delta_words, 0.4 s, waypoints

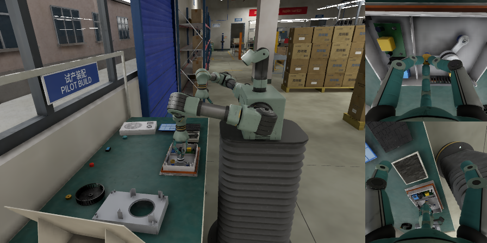R 116 501 1484, -1 100 0, 53 0 -85, 142, tips 0 -82 147, 71 41 146, -71 41 146. L -27 674 1211, 0 100 0, 39 0 -92, 11, tips 0 13 146, 11 -7 146, -12 -7 146. Base. Camera 1545, -1 36 93, 100 3 0

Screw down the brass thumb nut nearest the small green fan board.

R left 1t500500500i500500500m500500500 L near 2 ccw 27 close 11t500488494i483510490m516510490 B500500500
